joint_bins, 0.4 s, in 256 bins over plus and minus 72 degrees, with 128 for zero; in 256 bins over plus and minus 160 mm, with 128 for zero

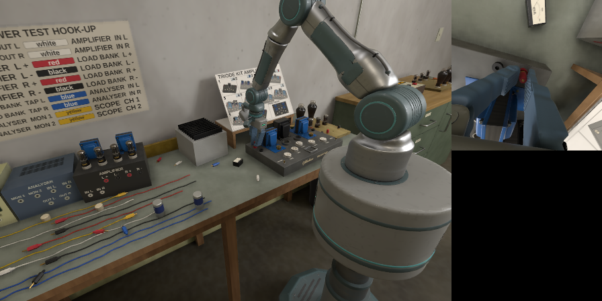R joints 13 44 108 -1 23 93, 559 -124 61, 7 -2 -100, 96 -26 8, 15. Torso joints 253. Base. Camera -43 697 589, 61 -62 -49, -74 -67 -7

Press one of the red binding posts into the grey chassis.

128 127 128 129 130 127 64 128 128 128 128
